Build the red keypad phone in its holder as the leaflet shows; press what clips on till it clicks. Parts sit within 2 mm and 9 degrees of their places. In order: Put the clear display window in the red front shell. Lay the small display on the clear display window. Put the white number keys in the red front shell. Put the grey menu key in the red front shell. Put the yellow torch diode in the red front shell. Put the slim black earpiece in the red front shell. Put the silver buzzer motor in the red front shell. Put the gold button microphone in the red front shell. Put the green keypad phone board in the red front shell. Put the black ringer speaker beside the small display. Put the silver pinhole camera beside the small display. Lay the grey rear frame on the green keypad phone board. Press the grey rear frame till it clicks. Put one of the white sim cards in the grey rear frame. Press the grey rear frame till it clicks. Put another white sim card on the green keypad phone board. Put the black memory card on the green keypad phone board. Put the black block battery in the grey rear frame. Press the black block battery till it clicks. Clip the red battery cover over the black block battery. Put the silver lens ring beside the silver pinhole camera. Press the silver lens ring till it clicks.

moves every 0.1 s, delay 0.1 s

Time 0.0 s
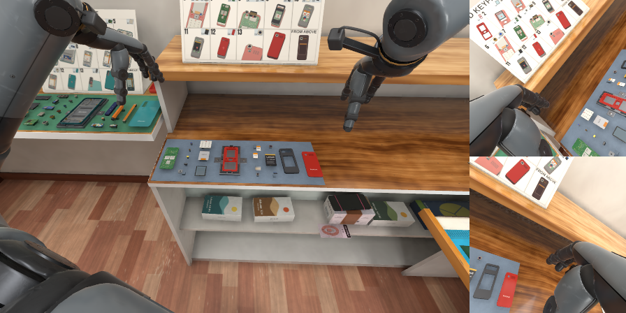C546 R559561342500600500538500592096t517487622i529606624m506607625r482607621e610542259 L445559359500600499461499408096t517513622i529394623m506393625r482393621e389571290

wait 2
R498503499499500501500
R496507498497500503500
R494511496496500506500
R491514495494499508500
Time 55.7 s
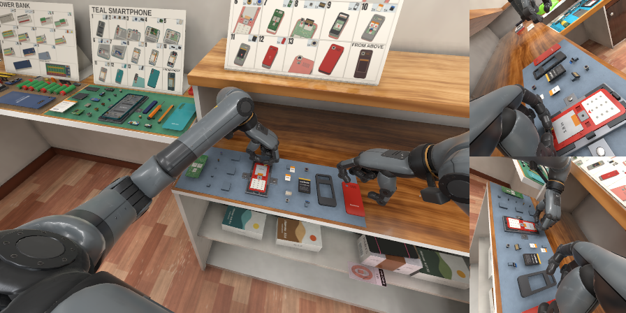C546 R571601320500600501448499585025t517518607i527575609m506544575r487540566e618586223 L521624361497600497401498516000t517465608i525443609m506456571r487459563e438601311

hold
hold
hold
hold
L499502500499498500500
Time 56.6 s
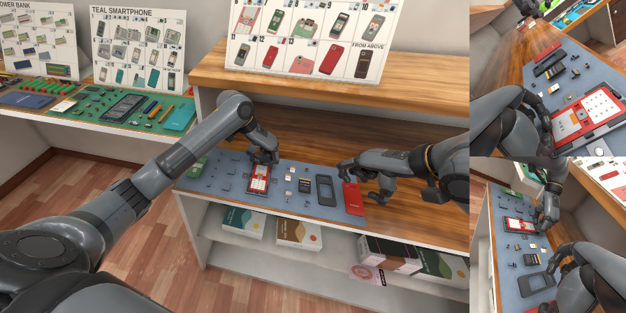C546 R571601320500600501448499585025t517518607i527575609m506544575r487540566e618586223 L521626361497600496401498513000t517465608i525443609m506456570r487459562e438601310

Lt500501500i500499500
L500500500i500498500
Lt500503500i500497500
Lt500502500m500500502r500501502
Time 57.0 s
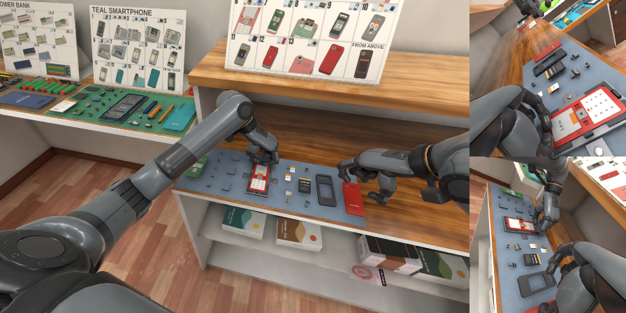C546 R571601320500600501448499585025t517518607i527575609m506544575r487540566e618586223 L521626361497600496401498513000t517465608i525442609m506456570r487459562e438601310

Lm500500503r500501503
Lm500500504r500501504
hold
Lm500500502
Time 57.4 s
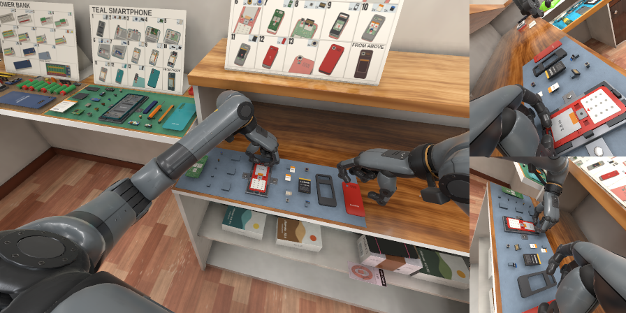C546 R571600320500600501448499585025t517518607i527575609m506544575r487540566e618586223 L521626361497600496401498513002t517467608i525441609m506456573r487460565e438601310

hold
L500499500
L500495500
L498490501500499500500
L488488505500496500500
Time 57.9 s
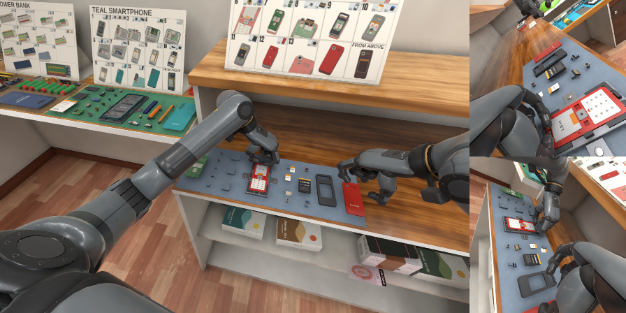C546 R571601320500600501448499585025t517518607i527575609m506544575r487540566e618586223 L521625361497600496401498513002t517467608i525441609m506456575r487460566e438601311

L475489510501492500500
L463492515501487500500
L455496519501484499500
L452499521501483499500
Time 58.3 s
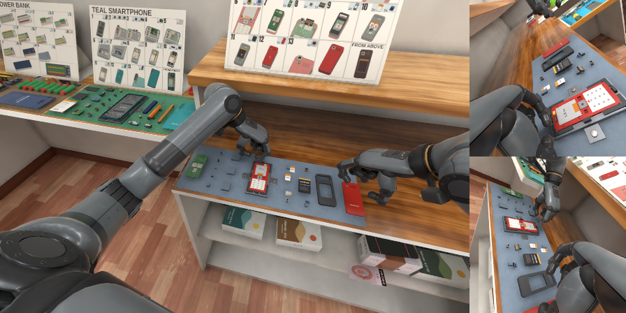C546 R571601320500600501448499585025t517518607i527575609m506544575r487540566e618586223 L509620367498600497400498498002t517467608i525441609m506456575r487460566e429601308

L453502520501483499500
L460505517501486500500
L470507513501490500500
L484507507501494500500
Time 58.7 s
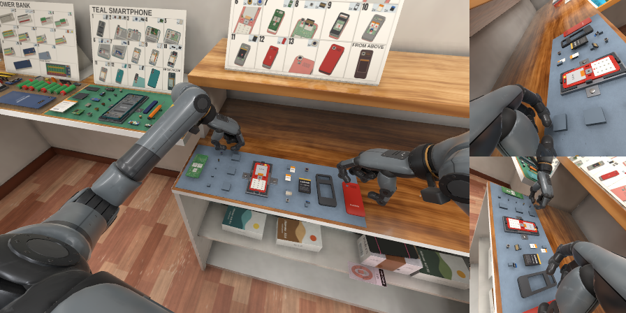C546 R571600320500600501448499585025t517518607i527575609m506544575r487540566e618586223 L490622375500600499403499476002t517467608i525441609m506456575r487460566e420601302

L495506502
hold
hold
hold
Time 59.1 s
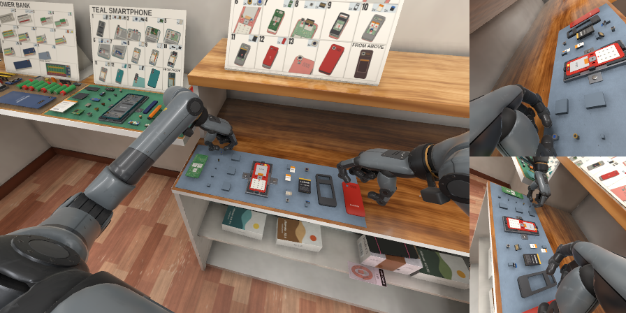C546 R571601320500600501448499585025t517518607i527575609m506544575r487540566e618586223 L488624376500600499404500472002t517467608i525441609m506456575r487460566e419602301

L499500500
hold
hold
hold
L500505500
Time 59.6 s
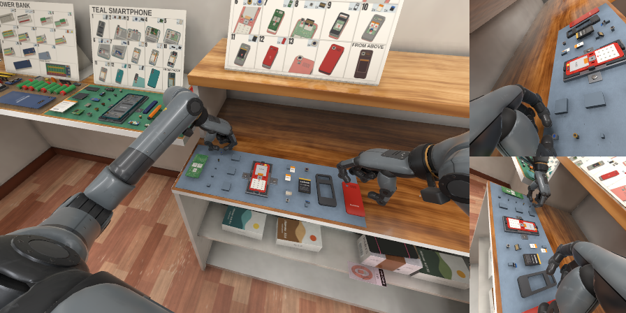C546 R571600320500600501448499585025t517518607i527575609m506544575r487540566e618586223 L488624376500600499404499472002t517467608i525441609m506456575r487460566e419602301

L500509500
L500508500
L500505500
hold
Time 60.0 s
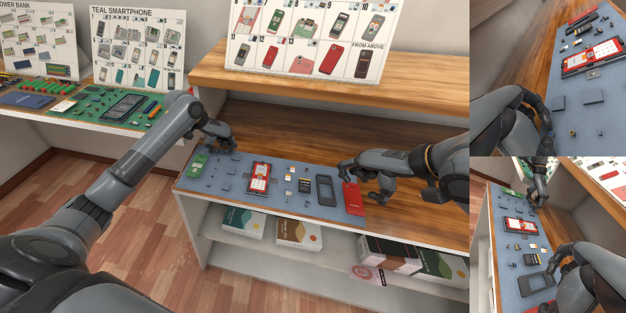C546 R571600320500600501448499585025t517518607i527575609m506544575r487540566e618586223 L488627376500600499404499472002t517467608i525441609m506456575r487460566e419603300

hold
Lt501497500i500503500
Lt500495500i499506500
Lt500495500
Lt500496500i499506499
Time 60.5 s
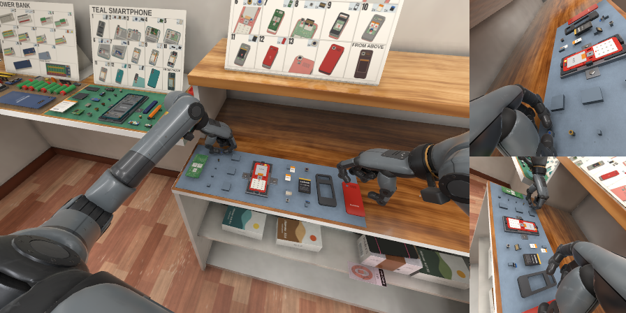C546 R571601320500600501448499585025t517518607i527575609m506544575r487540566e618586223 L488627376500600499404499472000t517464608i525445610m506456575r487460566e419603300

Lt500501500i500501499
Lt501499499i500503498m500500499r500500499
Lt501499498i500502498m500500497r500499498
Lt501497498i500502499r500500497
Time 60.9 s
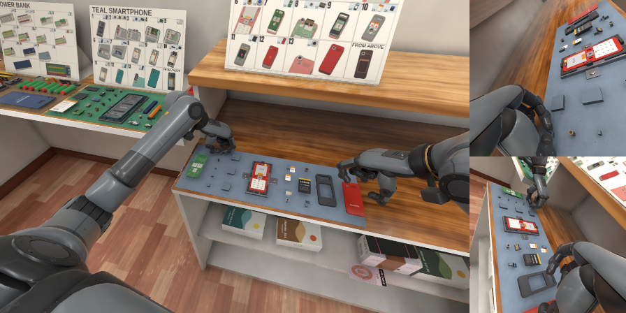C546 R571601320500600501448499585025t517518607i527575609m506544575r487540566e618586223 L488627376500600499404499472000t517464608i525446609m506456574r487460566e419603300

L500500500m500500497r500500498
L500499500m500500498r500500498
L500494500
L502488499
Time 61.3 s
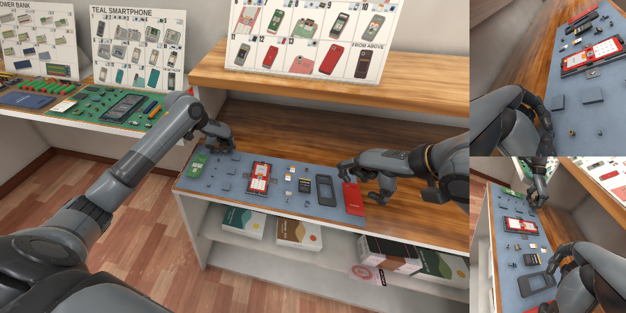C546 R571600320500600501448499585025t517518607i527575609m506544575r487540566e618586223 L488627376500600499404499472000t517464608i525446609m506456571r487460563e419603301

L509488492
L519490484
L529493475e509508497
L535495470
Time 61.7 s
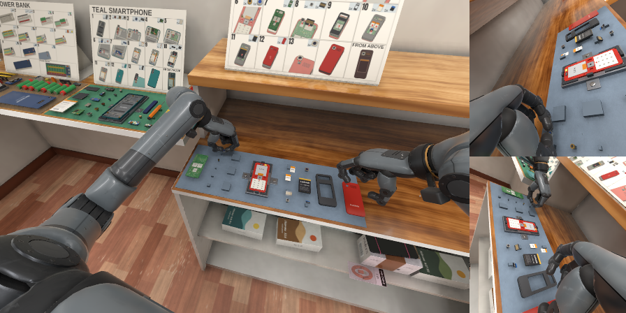C546 R571600320500600501448499585025t517518607i527575609m506544575r487540566e618586223 L493622371500600500404500472000t517464608i525446609m506456570r487459562e421604300

L537498469
L537499469499501500500
L538501468
L537504469
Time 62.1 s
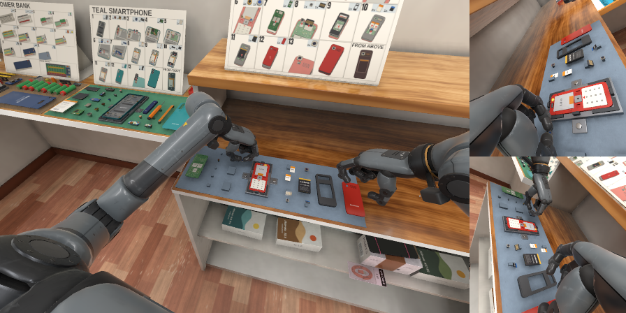C546 R571601320500600501448499585025t517518607i527575609m506544575r487540566e618586223 L509621358499600499404499473000t517464608i525446609m506456570r487459562e426607300

L531505474
L524505480
L513506489
L504506496
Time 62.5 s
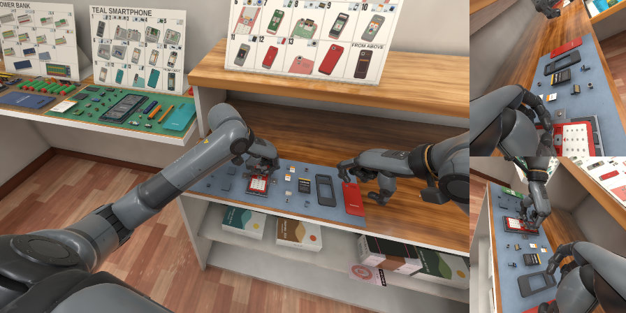C546 R571601320500600501448499585025t517518607i527575609m506544575r487540566e618586223 L521623348499600499404499473000t517464608i525446609m506456570r487459562e430610299

L500504500
hold
L500500500
hold
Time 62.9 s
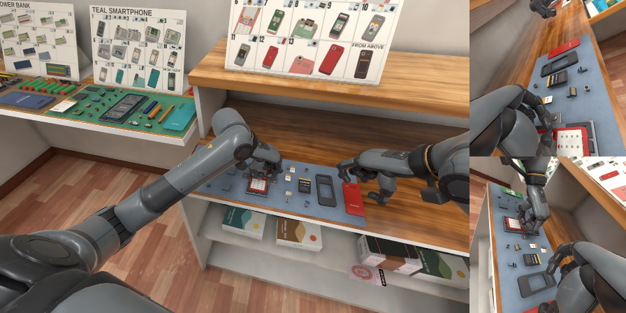C546 R571601320500600501448499585025t517518607i527575609m506544575r487540566e618586223 L522625347499600499404499473000t517464608i525446609m506456570r487459562e430610298

hold
L500502500
L499503500500500499500
L499503500
L500502500t500498499i500502499
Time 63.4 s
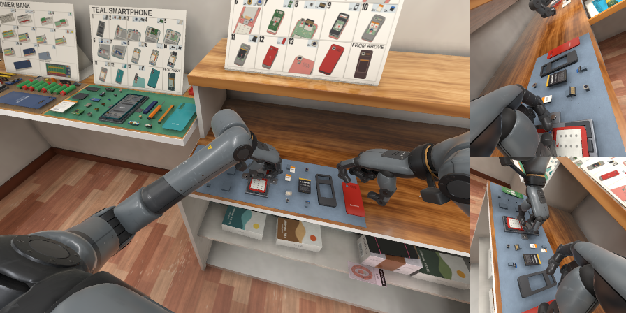C546 R571601320500600501448499585025t517518607i527575609m506544575r487540566e618586223 L522626347500600499404500473000t517464608i525446609m506456570r487459562e430611298

L500502500t500499500i500501500
Lt500501500i500499500
Lt500502500i500498500
Lt500503500i500497500
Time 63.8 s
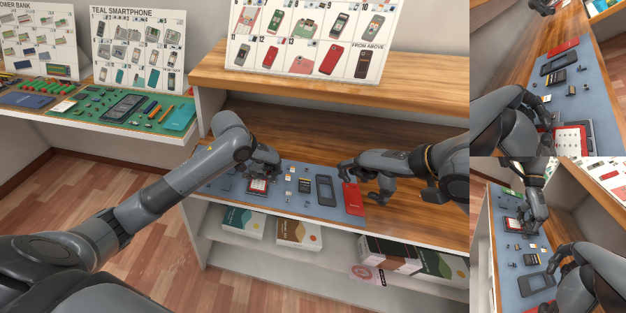C546 R571601320500600501448499585025t517518607i527575609m506544575r487540566e618586223 L522626347500600499404500473000t517465608i525446609m506456570r487459562e430611297

Lt500501500i500496500m500500502r500500502
Lm500500503r500500503
Lt500499500m500500503r500500503
Lm500500502r500500502
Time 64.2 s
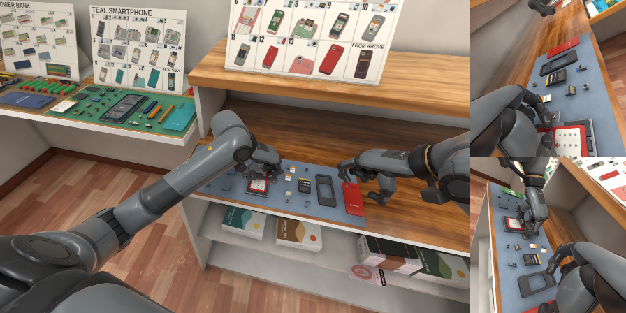C546 R571601320500600501448499585025t517518607i527575609m506544575r487540566e618586223 L522626347500600499404500473000t517466608i525442609m506456573r487459565e430611297

Lm500500502
Lr500500501
L500499500
L500494500
L498490500500499500500
L490489505500494500500
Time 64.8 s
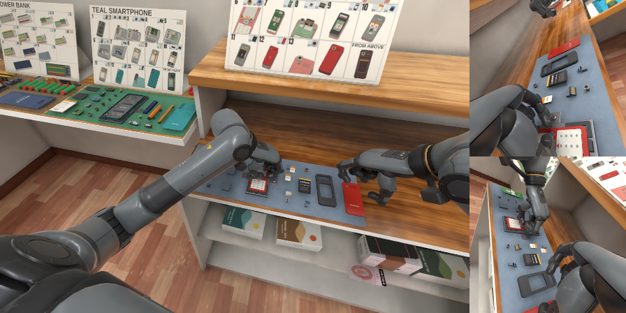C546 R571601320500600501448499585025t517518607i527575609m506544575r487540566e618586223 L521624347500600499404500472000t517465608i525442609m506456575r487459566e430610298

L480490511500489500500t500502500i500499500
L469492517500484500500e488502491
L462495521500479501500
L460498522500478501500
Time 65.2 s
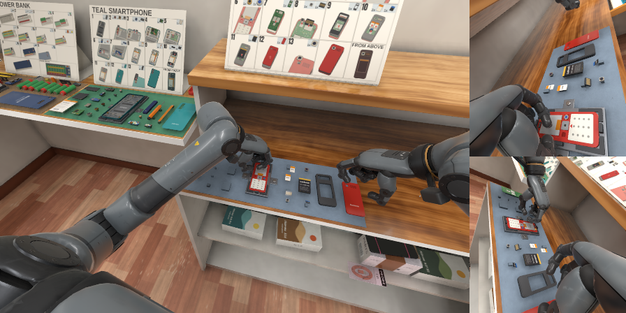C546 R571601320500600501448499585025t517518607i527575609m506544575r487540566e618586223 L509620354500600499413499451002t517467608i525441609m506456575r487459566e425610295

L460499522500478501500
L460501522500478501500
L461503521501478501500
L466505518501481500500
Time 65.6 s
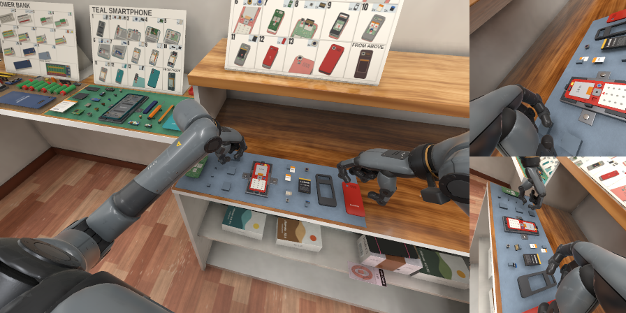C546 R571600320500600501448499585025t517518607i527575609m506544575r487540566e618586223 L492621364500600499433499425002t517467608i525441609m506456575r487459566e419611290

L474506514500486500500
L486506508500492501500
L496506503
hold
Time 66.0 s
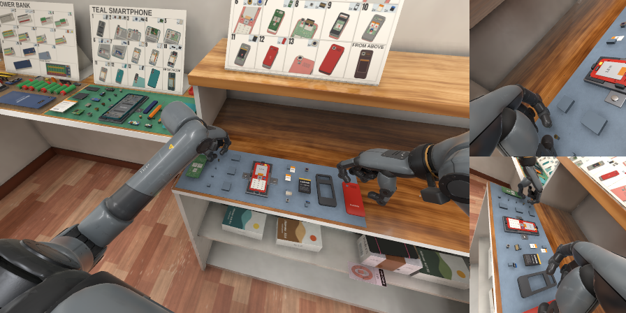C546 R571601320500600501448499585025t517518607i527575609m506544575r487540566e618586223 L485623368499600499444499417002t517467608i525441609m506456575r487459566e417611287

hold
hold
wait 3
L500504500
L500508500
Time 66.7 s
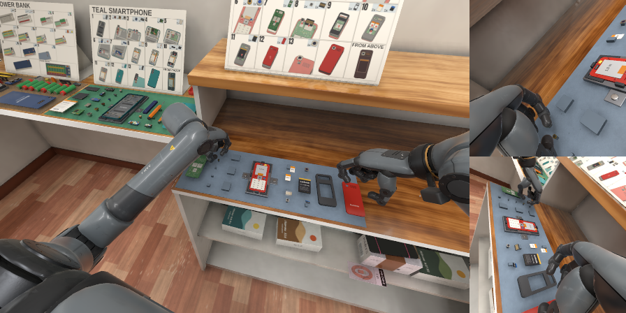C546 R571601320500600501448499585025t517518607i527575609m506544575r487540566e618586223 L485624368499600499444499417002t517467608i525441609m506456575r487459566e417612287

L500509500
L500506500
hold
hold
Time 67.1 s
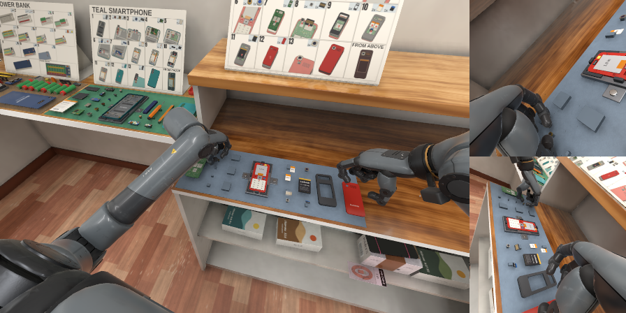C546 R571601320500600501448499585025t517518607i527575609m506544575r487540566e618586223 L485627368499600499444499417002t517467608i525441609m506456575r487459566e417612286

Lt500496500i499503500
Lt500494500i499505500
Li499506500
Lt500496500i499506500
Lt500497500
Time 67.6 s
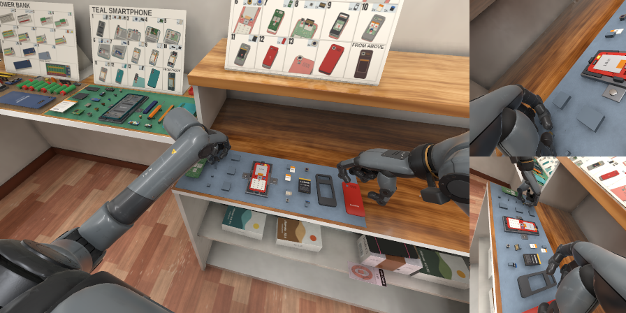C546 R571601320500600501448499585025t517518607i527575609m506544575r487540566e618586223 L485627368499600499444499417000t517462608i525446609m506456575r487459566e417612286

Lt500496500i500503499
Lt501500499
Lt501499499i500503498m500500498r500500498
Lm500500497r500500497
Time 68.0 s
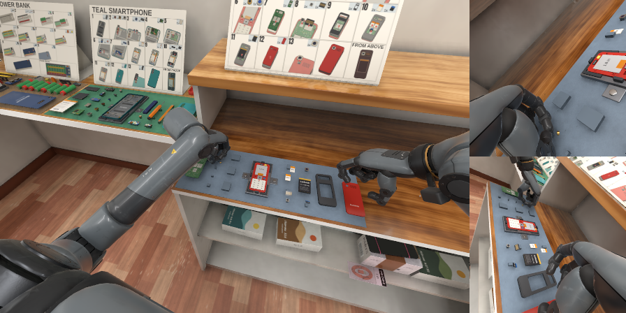C546 R571601320500600501448499585025t517518607i527575609m506544575r487540566e618586223 L485627368499600499444499417000t517461608i524449609m506456575r487459566e417612286

Lt500498499m500500497
L500497500m500500497r500500498
L500491500
L506487496r500500499
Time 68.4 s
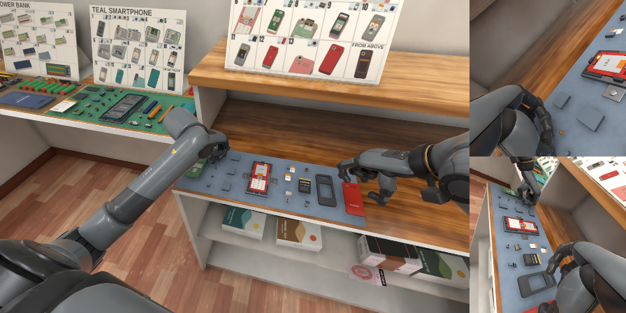C546 R571601320500600501448499585025t517518607i527575609m506544575r487540566e618586223 L485626368499600499444499417000t517461607i524449609m506456571r487459563e417612287

L516488490500500499500m500500499
L527491483
L536493477
L541497474
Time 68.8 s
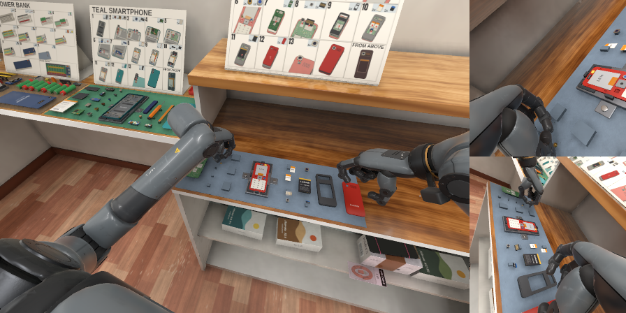C546 R571601320500600501448499585025t517518607i527575609m506544575r487540566e618586223 L493621362500600499444499417000t517461607i524449609m506456570r487459563e422613289

L543500473499501500500
L539504476
L531506480
L521507487
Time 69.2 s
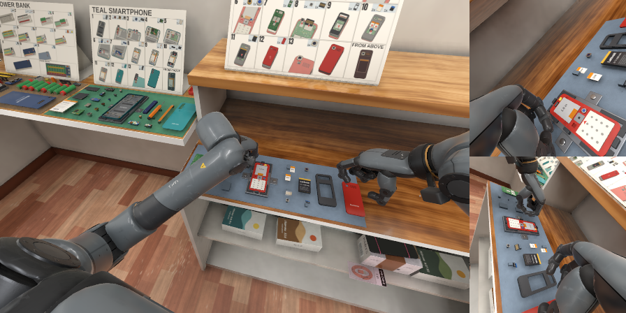C546 R571601320500600501448499585025t517518607i527575609m506544575r487540566e618586223 L510622352500600498444499417000t517461607i524449609m506456570r487459563e430615290

L509507494
L502505499
hold
hold
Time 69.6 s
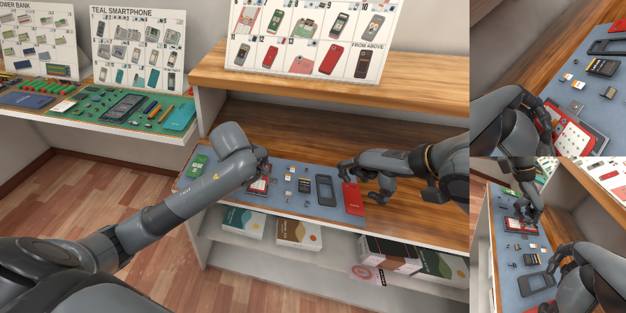C546 R571600320500600501448499585025t517518607i527575609m506544575r487540566e618586223 L514624349500600498444499417000t517461607i524449609m506456570r487459563e431616290

hold
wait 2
L500502500
L500504500
L500504500
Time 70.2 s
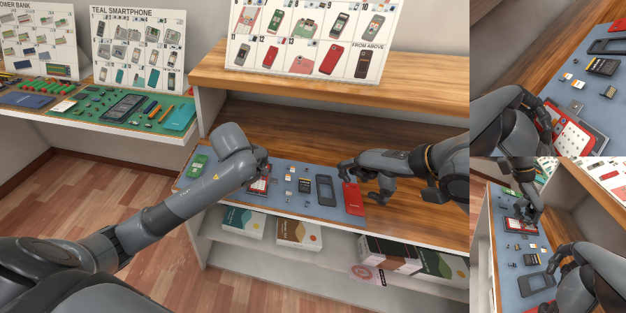C546 R571601320500600501448499585025t517518607i527575609m506544575r487540566e618586223 L514625349500600498444499417000t517461607i524449609m506456570r487459563e431616290

L500503500
Lt501500499i500500499m500500501r500500501
Lt500502500i500496500m500500503r500500503
Lt500503500i500494500m500500505r500500504
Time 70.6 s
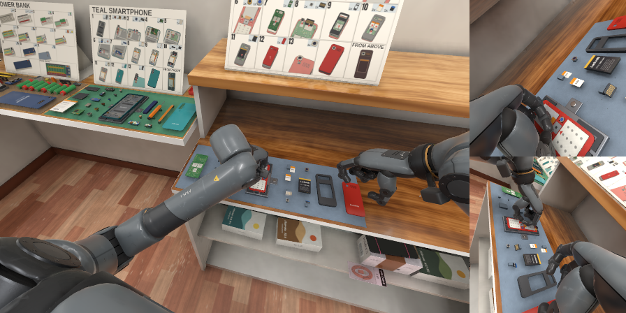C546 R571601320500600501448499585025t517518607i527575609m506544575r487540566e618586223 L514626349500600498444499417000t517461607i524448609m506456571r487460564e431616289

hold
Lt500502500
hold
hold
L500493499
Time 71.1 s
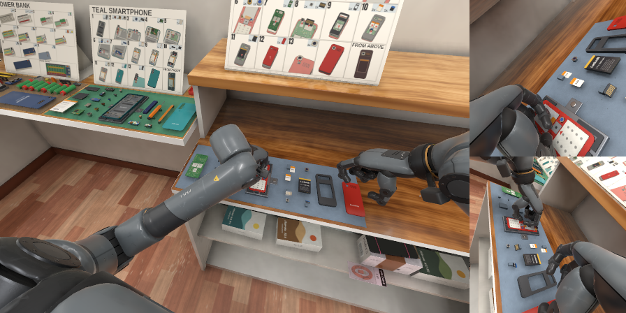C546 R571601320500600501448499585025t517518607i527575609m506544575r487540566e618586223 L514626349500600498444499417000t517464607i525443609m506456575r487459567e431616289

L500488499500499500500
L499491500500496500500
L499497500500493500500t500502500i500498500
L500500499500489500500
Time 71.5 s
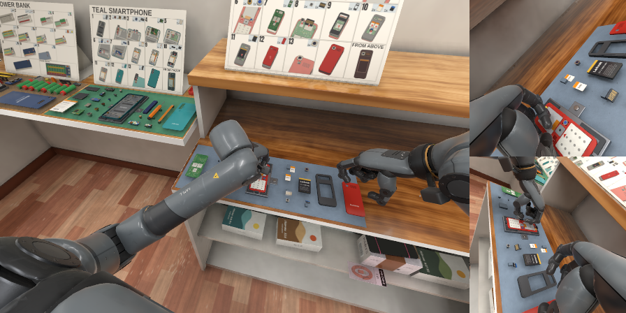C546 R571601320500600501448499585025t517518607i527575609m506544575r487540566e618586223 L514623349500600498447499415000t517464607i525443609m506456575r487459567e432616290

L499501499500486501500
L499502499501486501500
L499502499501486500500
L499501500500488500500
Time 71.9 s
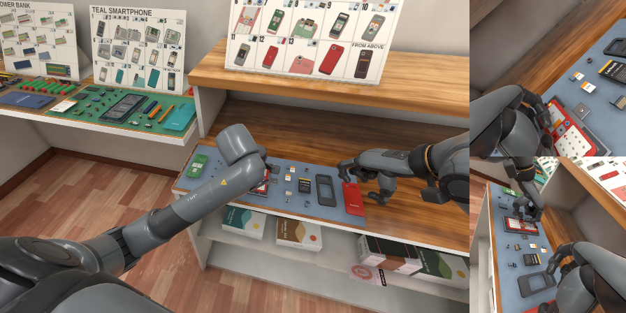C546 R571601320500600501448499585025t517518607i527575609m506544575r487540566e618586223 L514623349500600499464499407000t517466607i525442609m506456575r487459567e436618289

L500501500500491501500
L500503500500495501500
L500505500
L499505499
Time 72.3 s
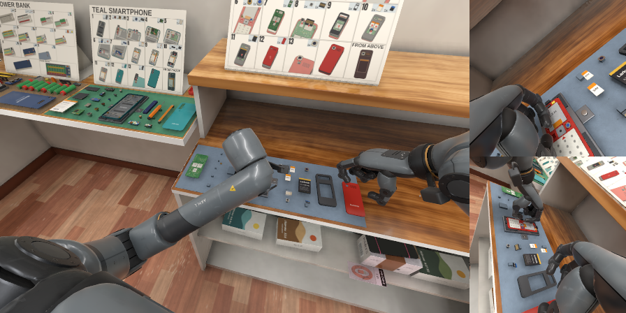C546 R571601320500600501448499585025t517518607i527575609m506544575r487540566e618586223 L514624349499600499476499403000t517466607i525442609m506456575r487459567e437618289

L500504499
L500503500
hold
hold
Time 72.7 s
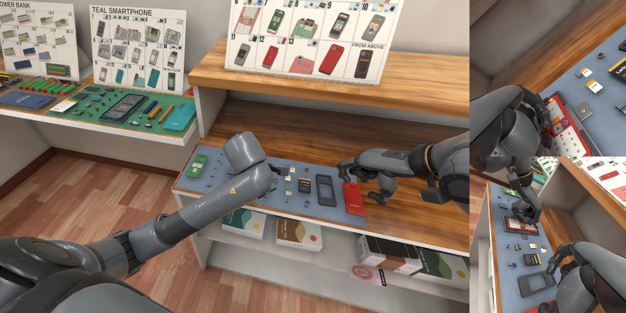C546 R571601320500600501448499585025t517518607i527575609m506544575r487540566e618586223 L514626349499600499475499403000t517466607i525442609m506456575r487459567e437619288

Lt501497500i500503500
Lt500495500i499505500
hold
Lt500496500i500505500
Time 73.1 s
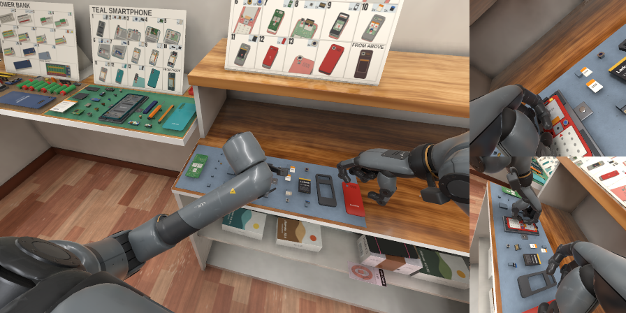C546 R571601320500600501448499585025t517518607i527575609m506544575r487540566e618586223 L514626349499600499475499403000t517462607i525446609m506456575r487459567e437619288

Lt500497500i499504500
Lt501497500
Lt501500500i500502499
Lt501499499i500503498m500500498r500500498
Lt500498499m500500497r500500497
Lt500498499
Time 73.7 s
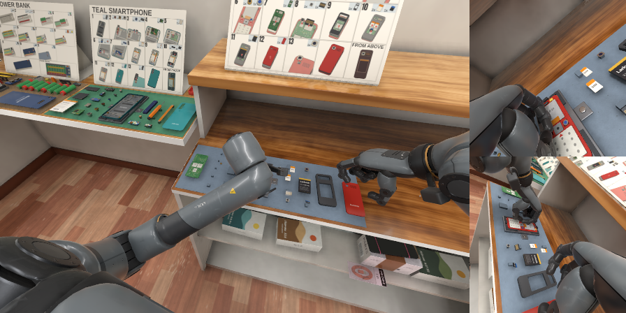C546 R571601320500600501448499585025t517518607i527575609m506544575r487540566e618586223 L514626349499600499475499403000t517461608i524449609m506456574r487459566e437619288

Lt500500499i500500499m500500499r500500499
Lt500503500i500496500m500500502r500500502
L500498500t500505500i500493500m500500503r500500503
L500497500
